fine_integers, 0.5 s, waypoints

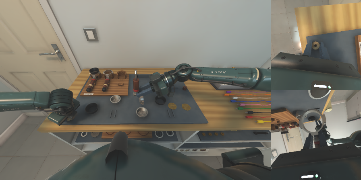R 402 -69 152, -1 90 -43, -100 -1 0, 20. L 392 298 34, 23 42 -88, 88 -47 0, 25. Base. Camera 111 -11 457, 71 -10 -70, -14 -99 0
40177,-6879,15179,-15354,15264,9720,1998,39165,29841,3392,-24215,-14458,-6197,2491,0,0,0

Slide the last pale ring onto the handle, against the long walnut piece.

40142,-6902,15258,-15344,15250,9724,0,43629,19597,13466,-28413,-7173,-7314,41,6,3,0
